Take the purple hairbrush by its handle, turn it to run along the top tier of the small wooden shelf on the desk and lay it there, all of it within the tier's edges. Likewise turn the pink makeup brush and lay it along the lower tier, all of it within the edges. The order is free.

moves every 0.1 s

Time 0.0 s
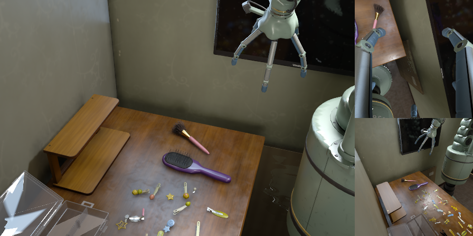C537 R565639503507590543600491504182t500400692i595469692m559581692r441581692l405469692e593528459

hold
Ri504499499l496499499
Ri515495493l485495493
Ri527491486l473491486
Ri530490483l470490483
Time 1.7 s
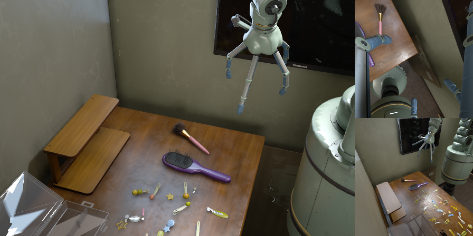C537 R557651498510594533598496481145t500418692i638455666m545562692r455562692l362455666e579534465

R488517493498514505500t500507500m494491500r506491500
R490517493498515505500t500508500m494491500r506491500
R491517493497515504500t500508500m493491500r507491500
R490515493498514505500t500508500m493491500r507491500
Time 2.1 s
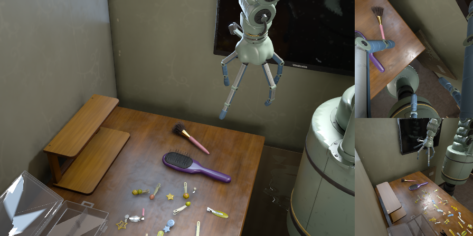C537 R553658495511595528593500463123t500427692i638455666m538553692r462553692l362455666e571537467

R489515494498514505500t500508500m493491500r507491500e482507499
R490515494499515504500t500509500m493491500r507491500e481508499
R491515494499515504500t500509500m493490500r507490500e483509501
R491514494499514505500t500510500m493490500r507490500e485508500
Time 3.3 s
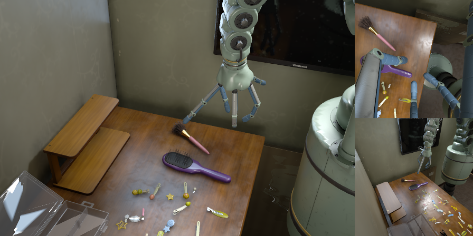C537 R542677486510598517548510413047t500468692i638455666m516523692r483524692l362455666e550550467

R491515494500515504500t500503500i500500499m500500499r501499500l500500499
R492515494500515504500t500505499i499500500m498498499r502497499l501500500e490513502
R492516494500515503500t500511497i497501503m496494498r504494498l503501503
R492516494500515503500t500501500i503499497m501502501r499502500l497499497
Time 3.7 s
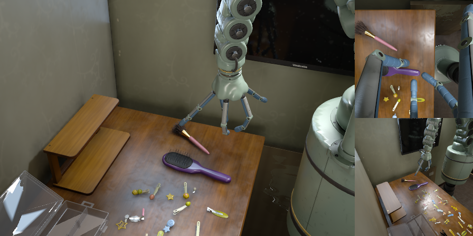C537 R538684483509599515528512405032t500477689i632457672m513517690r487518690l368457672e545555467

R491516495500515504500i504499497l496499497
R491516494500515504500i505498495l495498495e490513500
R491517494500515504500t500498501i505498495l495498495e490515501
R491517494500515503500
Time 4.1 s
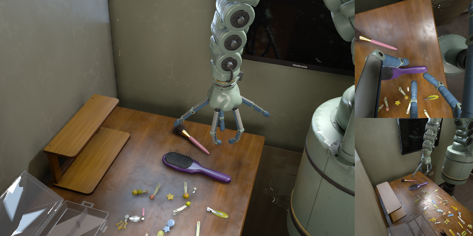C537 R534691481507599513506513401043t500472691i637455666m516522692r484523691l363455666e540561467

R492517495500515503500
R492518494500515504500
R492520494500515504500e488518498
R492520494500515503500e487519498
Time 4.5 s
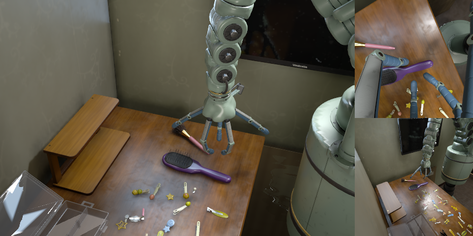C537 R531698479506599512486513402044t500472692i638455666m516523692r484523691l362455665e534568465

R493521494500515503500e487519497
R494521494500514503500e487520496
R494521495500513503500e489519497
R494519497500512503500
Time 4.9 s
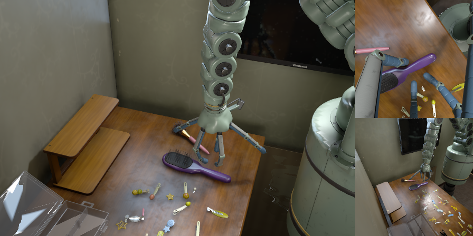C537 R528708476504599511464511408044t500472692i638455665m516523692r484523691l362455665e529576464

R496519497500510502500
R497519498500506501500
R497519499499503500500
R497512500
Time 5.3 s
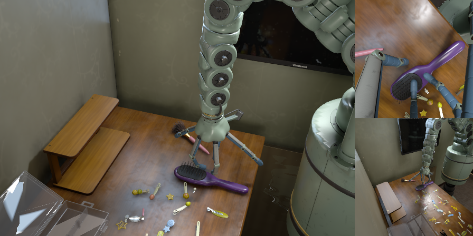C537 R526714475504599509456510411039t500472692i638455665m516523692r487517687l362455665e526583464

Rr496505504
Rr494508506
Rr493510508
Rr492511508
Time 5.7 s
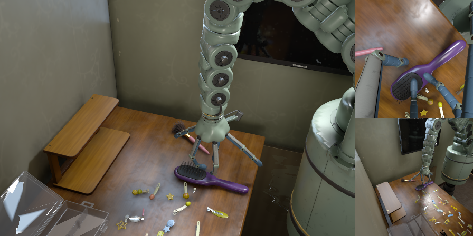C537 R526714475503600509456510411038t500472692i638455665m516523692r488516687l362455665e526584465

R506501496r491513509
R513491487501498500500r489514509
R520489477501496500500r490514507
R526493471501495499500r495507502
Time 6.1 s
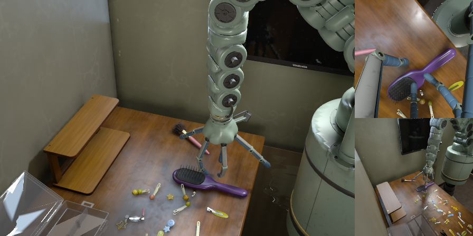C537 R532711469502599510459510410050t500472692i638455665m516523692r478530696l362455665e527581457

R523504474500495498500r503496497
R518513480499496497500r505493496
R510514489499497497500r505493496
R505508495
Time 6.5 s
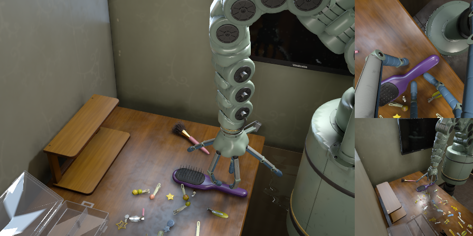C537 R539715462505599511464512408045t500472692i638455665m516523692r483524692l362455665e526586445

hold
hold
hold
hold
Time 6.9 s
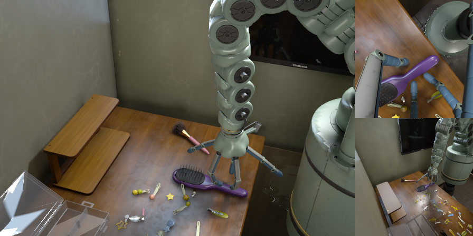C537 R539715462505599510464512408044t500472692i638455665m516523692r483523691l362455665e526586445

R499500498
R497501497
R496501496499500501500
R497501496
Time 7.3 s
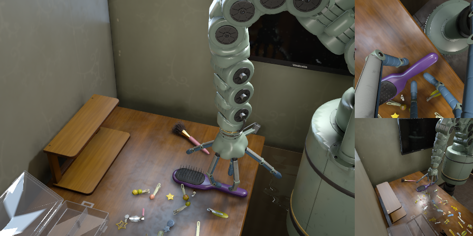C537 R538716460504599510464511407044t500472692i638455665m516523692r483523691l362455665e525586444

R498502497499499501500
R498503497
R498505498
R499505498
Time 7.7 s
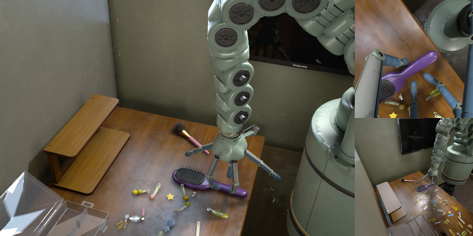C537 R537717459504600509464510407044t500472692i638455665m516523692r483523691l362455665e525587444

R499505499
R499505500
R500506500
R500506500
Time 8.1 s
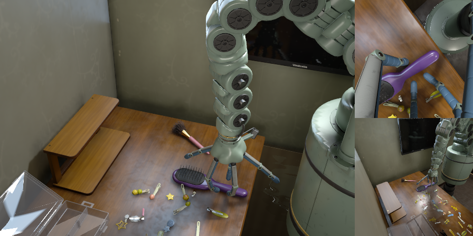C537 R537719459504600509465510407044t500472692i638455665m516523692r483523691l362455665e524590443

R501505500
R501505500
R500506500
R500506500
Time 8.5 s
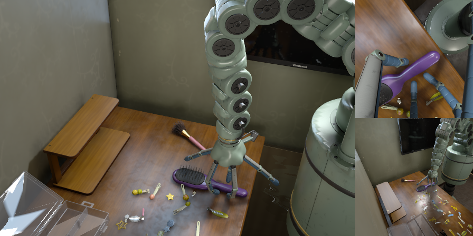C537 R537722459504600509464510407044t500472692i638455665m516523692r483523691l362455665e523592443

R500505500
R501504500
R500503500
R500500500
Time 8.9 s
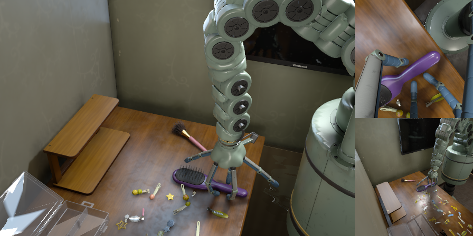C537 R537723459504600509464510407044t500472692i638455665m516522691r483523691l362455665e523594443

hold
hold
hold
R500500501
hold
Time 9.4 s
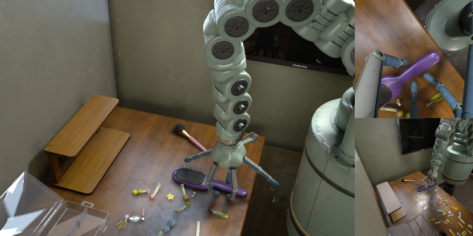C537 R537723459504600509464510407044t500472692i638455665m516523691r483523691l362455665e523594443

Rt500505500m498497500r502497500
Rm497496500
R500501500t500505500m497496500r503496500
Rt500505500m497496500r503497500
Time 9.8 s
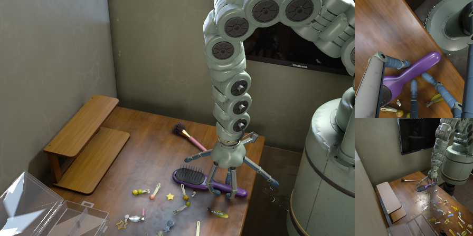C537 R537723459504600509464510407035t500477692i638455665m514519691r485520691l362455665e523594443

Rt500505500m497496500r502497500
Rt500505500m497496500r502497500
Rt500500499m500501500r502497500
Rr502497501
Rt500500499r503496500
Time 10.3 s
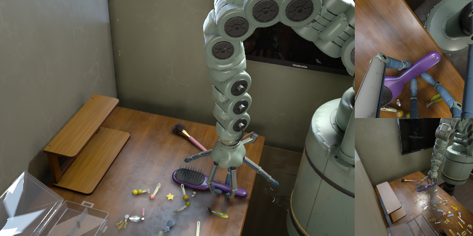C537 R537723459504600509464510407029t500479691i638455665m513518691r489516692l362455665e523594443

Rr500499500
Rt500510497i498501502m495493498r504494497l502501502
Rt500521492i492503507m489485494r510487494l508503507
Rt500530486i491503508m484478489r515479488l509503508
Ri491503507m486480490r515479489l509503507
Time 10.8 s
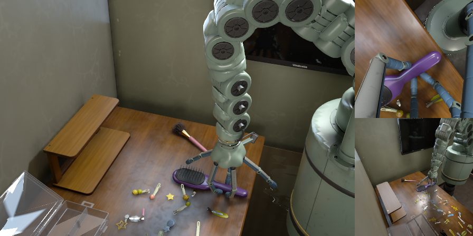C537 R537723459504600509464510407024t500481691i632457671m511515691r490513691l368457671e523594443

Rt500530486i491503507l509503507
Ri491503507r514480490l509503507
Ri491503506r514480490l509503506
R500501500t500529487i490503506r514480490l510503506
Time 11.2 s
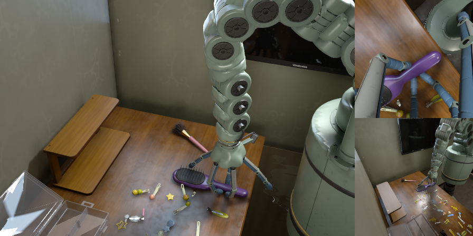C537 R537723459504600509464510407023t500481691i621461680m511514690r491513690l379461680e523594443

Ri490503506r513480490l510503506
Ri490503506l510503506
R500499500t500530486i490503505m487481491r513480490l510503505
R500496500i494502503m487481491r513480490l508503504
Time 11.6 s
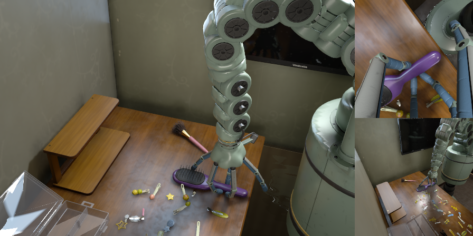C537 R537723459504600509464510407023t500481691i610464686m510514690r491513690l387463684e523594442

R500491500i496501502m487481491r513480490l507502504
R500484500i497501501m487481491r513480490l507502503
R500479500t500529487m487481491r513479490
R500477499m487481491r513479490
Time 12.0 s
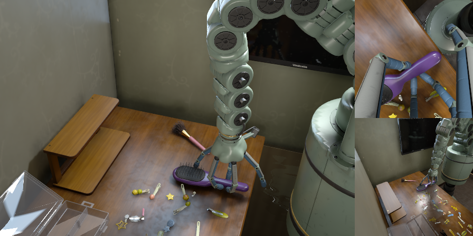C537 R537717459504600509464510407023t500481691i602467689m510514690r490513690l396466688e525587443

R499481499t500530486m487481491r513479490
R500490500m488481491r512479490
R501497500m488481491r512479490
Rm488481491r512479490
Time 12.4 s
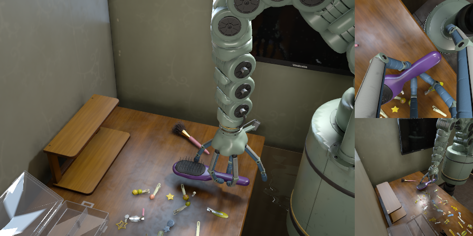C537 R537712459504600509465510407023t500481691i602467689m510514690r490513691l396466688e527582445

Rm488481491r512479490
Rm488481491r512479490
Rm488481491r512478490
R500500501m488481491r512478490
Rm488481491r512478489e500501493
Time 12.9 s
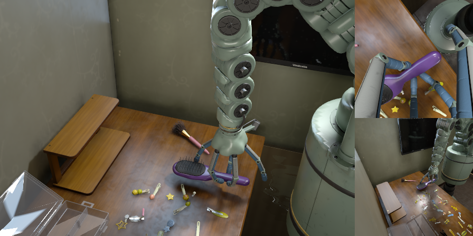C537 R537712459504600509464510407023t500481691i602467689m510514690r490513691l396466688e527582445

R498493502501499502500m488481491r511478489
R494482502501498504500m488481491r511478489
R484473507499497508500m488481491r511478489
R474470514497495512500m488481491r511478489
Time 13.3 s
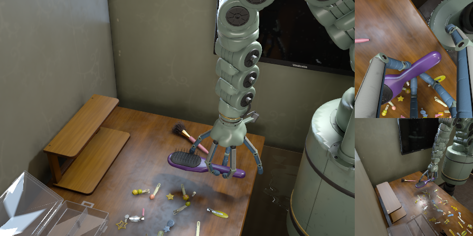C537 R532704461496600509467507406023t500481691i602467689m510514690r490513691l396466688e530576443

R466471519496493514500m488481491r511478489
R461472521495491516500m489481491r511478489e523475547
R460475522495489516500m489481491r511477489e525481554
R460478522496488515500m489480491r510477489e525488554
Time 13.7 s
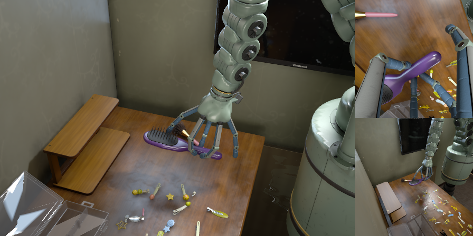C537 R515693469474597499480494402023t500481691i602467689m510514690r490513691l396466688e539565462

R464482519497488513500m489480491r510477489e524495550
R468485517498488511500m489480491r510477489e521500542
R472487516499489510500m489480491r510477489e511501526
R471487517501487510500m489480491r510477489
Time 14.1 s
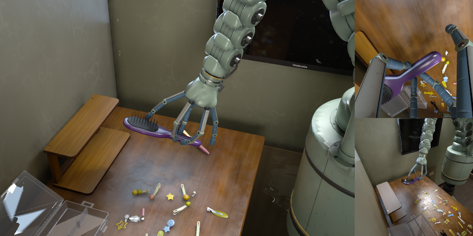C537 R501687475461592491498490401023t500481691i602467689m510514690r490513691l396466688e547564479

R468487518502484510500m489480491r510477489
R468488517503482509500m489480491r510477489
R468488516503482508500m489480491r510477489
R469489516505482508500m489480491r509477489
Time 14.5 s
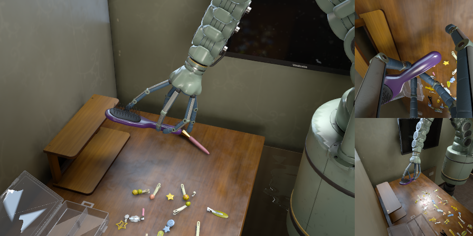C537 R487682482455588484524495403023t500481691i602467689m510514690r490513691l396466688e540565480

R470490516506482508500m489480491r509476489
R471491514507483506500m490480491r509476489
R471492513508483505500m490480491r509476489
R471492512509483505500m490480491r509476489
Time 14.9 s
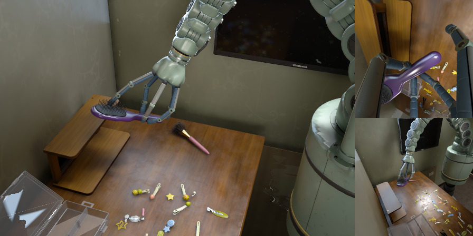C537 R475678487453586481547506412023t500481691i602467689m510514690r490513691l396466688e536567482

R472493513510483505500m490480491r509476489
R472493512511484504500m490480491r509476489
R472494511511484503500m490480491r509476489
R472495511512485502500m490480491r508476489
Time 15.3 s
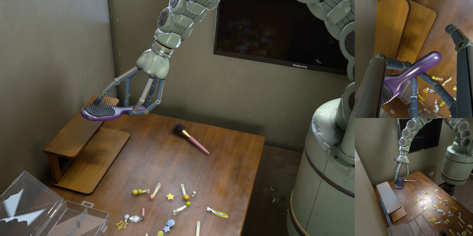C537 R464676492455587483566521428023t500481691i602467689m510514690r490513691l396466688e532570483

R471495512513485502500m490480491r508476489
R470497511513486502500m490480491r508475489
R470498511513486501500m490480491r508475489
R469500512514487501500m490480491r508475489e483512500
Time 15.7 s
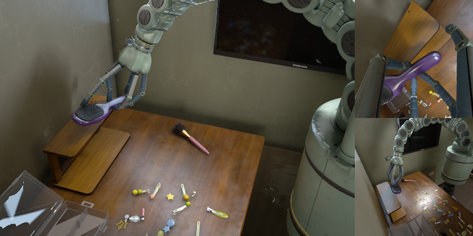C537 R452675498457590491579533448023t500481691i602467689m510514690r490513691l396466688e527576485

R469503511515488500500m490480492r508475489e479514496
R471505510514490500500m491480492r508475489e479514493
R475508509513492500500m491480492r507475489e479516492
R478512508511494500500m491480492r507475489e483518492
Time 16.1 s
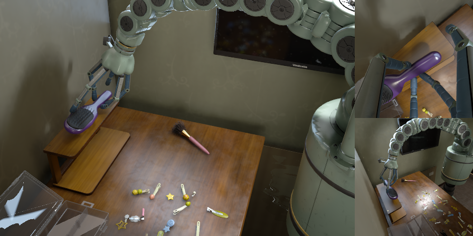C537 R441677503458591502585540467023t500481691i602467689m510514690r490513691l396466688e518582483

R482516506508496501500m491480492r507475489e485520495
R487517504m491480492r507475489e489517496
R493514502502500501500m491480492r507475489
R498508501m491480492r507475489
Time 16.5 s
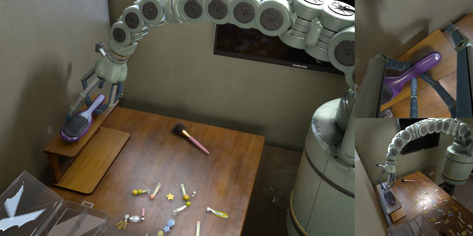C537 R436683505458590506586542471023t500481691i602467689m510514690r490513691l396466688e513590482

R500503500m491480492r507474489
Rm491480492r507474489
Rm492480492r507474489
R500500500m492480492r507474489
Rt500517493m495489496r504486494
Rt500502500m500499500r500499500
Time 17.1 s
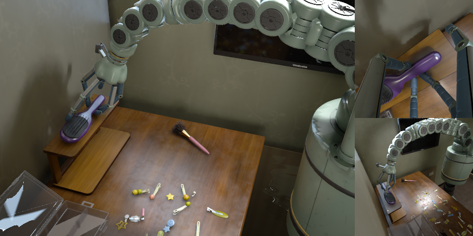C537 R436684505457590507586543471023t500481691i602467689m510514690r490513691l396466688e513590481

R500499500t500499500m500501500r500501500
Rt500499500m501501500r499501500
Rt500499499m501502500r499501500
Rt500498500r499502500
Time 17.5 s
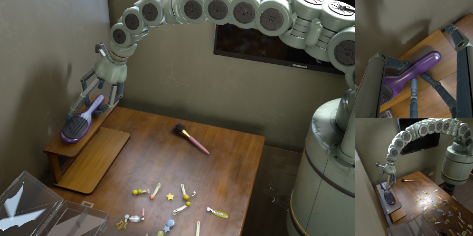C537 R436683505457590507586543471028t500478691i602467689m512516691r489515691l397466689e513590481

Rt500492500i513496493m505507500r494509500l487496493
Rt500492500i520494489m505507500r494509500l476492486
Rt500495500i520494488l475492485
Ri518494488m502503501l480494486
